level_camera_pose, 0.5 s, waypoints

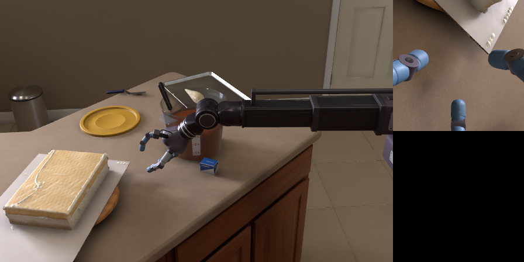R -170 806 1198, -72 68 11, 1 -14 99, 71, tips 0 -43 146, 37 21 146, -38 21 146. Camera 904, -2 51 86, 100 4 0
R457701550428568511501486599071t500500500i500500500m500500500

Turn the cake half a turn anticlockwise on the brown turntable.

R443701546426567508511500599071t500499500m499501500
